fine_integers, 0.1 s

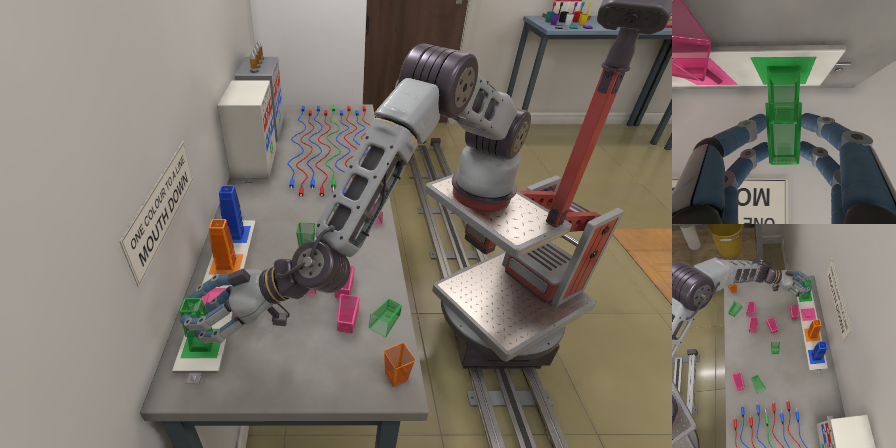R 1115 110 91, 76 -45 -47, 50 86 -2, 34, tips 19 -25 146, 18 25 147, -18 23 147, -18 -23 147. Base. Camera 1152 667 680, -39 -69 -61, -87 50 0
111499,11033,9124,5286,20127,-3480,3411,1882,-2470,14643,1842,2540,14650,-1842,2266,14667,-1842,-2300,14659,0,0,0

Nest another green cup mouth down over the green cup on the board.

111481,11048,7120,5287,20125,-3471,1916,1886,-1925,14491,1842,1749,14458,-1842,1460,14429,-1842,-1554,14447,5,4,0
